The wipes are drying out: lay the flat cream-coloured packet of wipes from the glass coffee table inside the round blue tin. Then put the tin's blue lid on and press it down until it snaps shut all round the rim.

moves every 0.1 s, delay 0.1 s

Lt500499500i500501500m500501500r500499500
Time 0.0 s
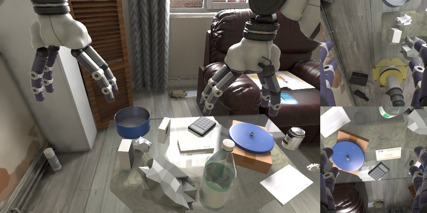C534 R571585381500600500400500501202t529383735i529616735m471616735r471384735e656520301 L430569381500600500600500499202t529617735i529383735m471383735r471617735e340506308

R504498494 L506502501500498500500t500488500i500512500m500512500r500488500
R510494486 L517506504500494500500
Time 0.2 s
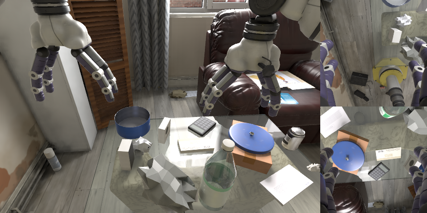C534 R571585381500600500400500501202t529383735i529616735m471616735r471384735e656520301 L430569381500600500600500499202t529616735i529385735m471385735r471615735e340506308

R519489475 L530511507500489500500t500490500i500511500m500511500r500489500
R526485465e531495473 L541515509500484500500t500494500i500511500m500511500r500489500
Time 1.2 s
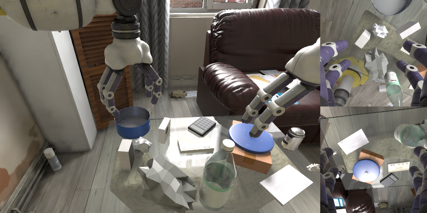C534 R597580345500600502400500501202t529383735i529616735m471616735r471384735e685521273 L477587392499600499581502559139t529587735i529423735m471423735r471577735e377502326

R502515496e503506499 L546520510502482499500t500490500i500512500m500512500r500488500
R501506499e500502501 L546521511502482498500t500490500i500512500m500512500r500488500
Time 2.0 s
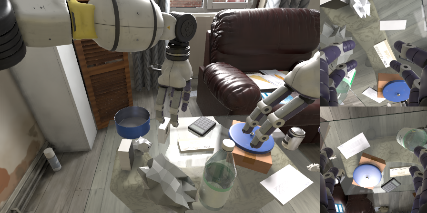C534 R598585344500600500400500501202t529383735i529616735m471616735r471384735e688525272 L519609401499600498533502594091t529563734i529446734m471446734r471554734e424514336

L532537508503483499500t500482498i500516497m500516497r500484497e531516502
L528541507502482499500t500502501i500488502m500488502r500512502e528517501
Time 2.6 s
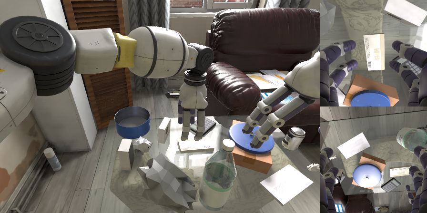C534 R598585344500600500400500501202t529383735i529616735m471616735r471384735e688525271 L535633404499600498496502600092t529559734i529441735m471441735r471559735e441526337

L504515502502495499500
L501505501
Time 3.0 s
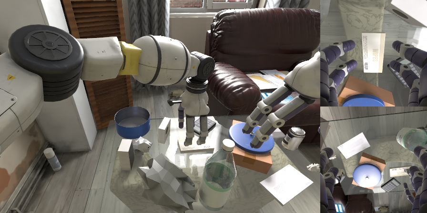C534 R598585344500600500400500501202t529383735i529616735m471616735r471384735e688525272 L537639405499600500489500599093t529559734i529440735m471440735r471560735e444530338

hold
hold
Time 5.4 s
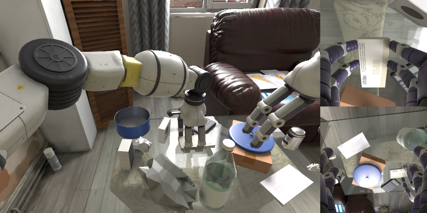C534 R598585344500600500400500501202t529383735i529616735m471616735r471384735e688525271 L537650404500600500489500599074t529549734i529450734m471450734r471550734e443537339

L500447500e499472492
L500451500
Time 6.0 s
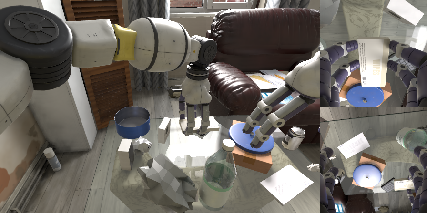C534 R598585344500600500400500501202t529383735i529616735m471616735r471384735e688525271 L537624404500600501489500599074t529549734i529450734m471451734r471550734e442522336

hold
hold
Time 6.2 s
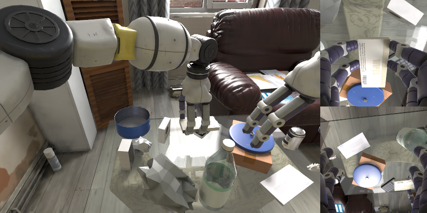C534 R598585344500600500400500501202t529383735i529616735m471616735r471384735e688525271 L537624404500600500489500599074t529549734i529450734m471451734r471550734e442522336

L492497504500501502500
L481494510500503504500
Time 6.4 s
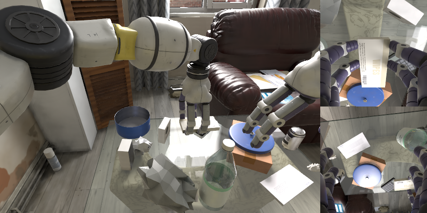C534 R598585344500600500400500501202t529383735i529616735m471616735r471384735e688525271 L535624405499600500490500599074t529549734i529450734m471451734r471550734e442522336

L470491516500504506500
L462490519499505509500
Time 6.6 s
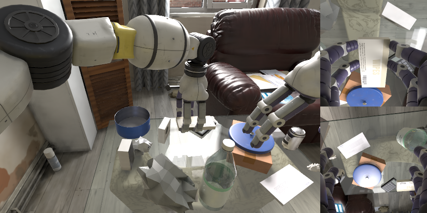C534 R598585344500600500400500501202t529383735i529616735m471616735r471384735e688525271 L529622408495600500493499600074t529549734i529450734m471451734r471550734e441522336

L459490521500505510500
L458490522500505511500
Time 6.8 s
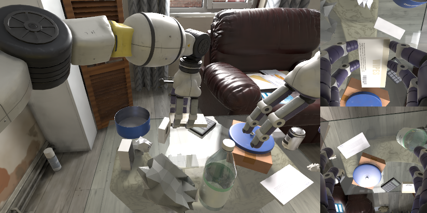C534 R598585344500600500400500501202t529383735i529616735m471616735r471384735e688525271 L519619413488599500497500600074t529549734i529450734m471451734r471550734e441522336

L457489522500506511500
L457490522500506511500
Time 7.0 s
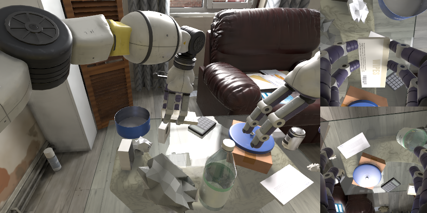C534 R598585344500600500400500501202t529383735i529616735m471616735r471384735e688525271 L510617418481598500502500600074t529549734i529450734m471451734r471550734e441523336

L457491522501505511500e503500499
L457492522501505510500e501498499
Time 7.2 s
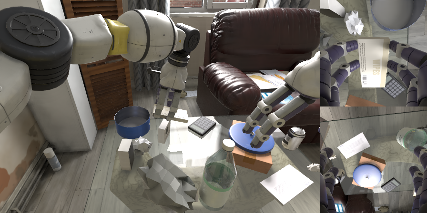C534 R598585344500600500400500501202t529383735i529616735m471616735r471384735e688525271 L503615421476597501505500600074t529549734i529450734m471451734r471550734e441523336

L456492522501504509500
L456493522502503508500
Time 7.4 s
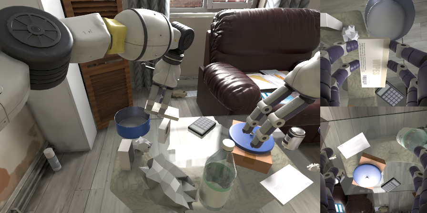C534 R598585344500600500400500501202t529383735i529616735m471616735r471384735e688525271 L493614426470595502509501600074t529549734i529450734m471451734r471550734e441523336

L456494522502503508500
L455494522502504508500
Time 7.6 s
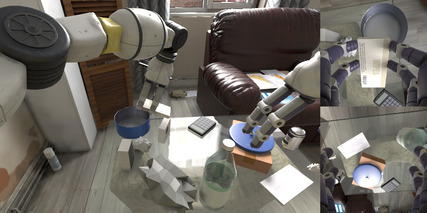C534 R598585344500600500400500501202t529383735i529616735m471616735r471384735e688525271 L480612432464593504512500599074t529549734i529450734m471451734r471550734e437523337

L457496522502504507500e483505505
L456498523502504507500
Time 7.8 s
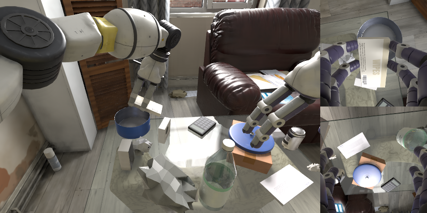C534 R598585344500600500400500501202t529383735i529616735m471616735r471384735e688525271 L473611436461592505514500599074t529549734i529450734m471451734r471550734e436523337

L458506521501503507500
L465515517502503507500
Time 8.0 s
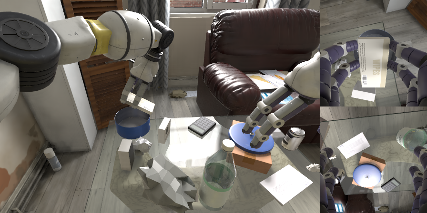C534 R598585344500600500400500501202t529383735i529616735m471616735r471384735e688525272 L463611441457590507517500599074t529549734i529450734m471451734r471550734e432525339

Re500500500 L474517512502503505500e488510505
L484512507502502504500e489511505
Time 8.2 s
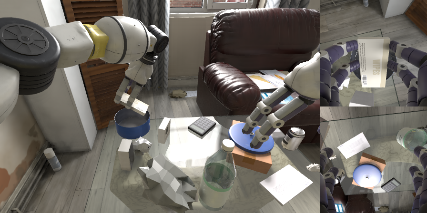C534 R598586344500600500400500501202t529383735i529616735m471616735r471384735e688525271 L455615445453588508519501598074t529549734i529450734m471451734r471550734e428529340

L494506504
L499504501
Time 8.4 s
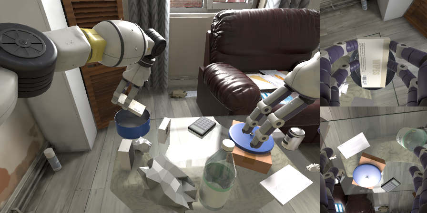C534 R598585344500600500400500501202t529383735i529616735m471616735r471384735e688525272 L453617446452587509520500598074t529549734i529450734m471451734r471550734e427530341

hold
L500499500
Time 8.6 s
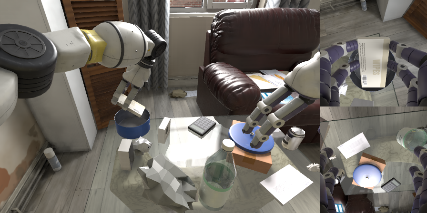C534 R598585344500600500400500501202t529383735i529616735m471616735r471384735e688525272 L453617446451587510520500598074t529549734i529450734m471451734r471550734e427530341

L500502500
L500509499
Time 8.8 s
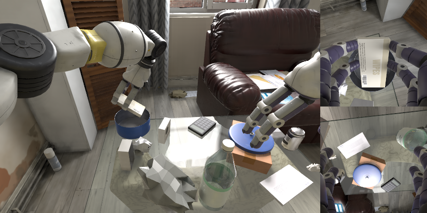C534 R598585344500600500400500501202t529383735i529616735m471616735r471384735e688525272 L453617446451587510520500598074t529549734i529450734m471451734r471550734e427530341

L501517497
L502528497500501501500
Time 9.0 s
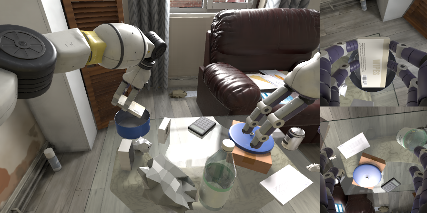C534 R598585344500600500400500501202t529383735i529616735m471616735r471384735e688525272 L453621445451587510520500598074t529549734i529450734m471451734r471550734e426532342

L504535497
L505535498
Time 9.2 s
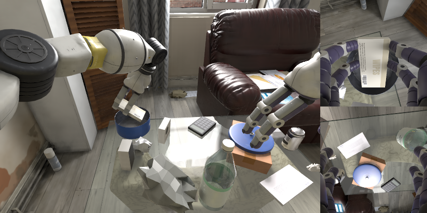C534 R598585344500600500400500501202t529383735i529616735m471616735r471384735e688525271 L454629444450586510521500598074t529549734i529450734m471451734r471550734e427535342

L505530499
L505525499
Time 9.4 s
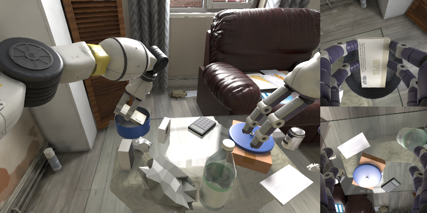C534 R598585344500600500400500501202t529383735i529616735m471616735r471384735e688525271 L454634444450586510521500598074t529549734i529450734m471451734r471550734e427537343

L505521499
L504514499
